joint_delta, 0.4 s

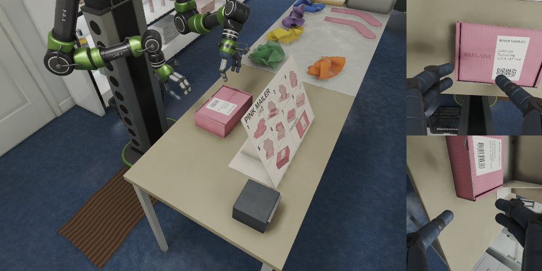R joints -43 -35 135 -5 -94 44, 314 -116 894, 74 -2 -67, 67 -2 74, 60, tips 0 -39 145, 12 38 147, -12 38 146. L joints -16 1 118 37 -100 116, 447 50 941, 9 1 -100, -3 -100 -1, 60, tips 0 39 145, 12 -37 146, -12 -39 147. Torso joints 664. Base. Camera 913 -794 1597, -41 55 -73, 83 55 -5

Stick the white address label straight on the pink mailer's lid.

done
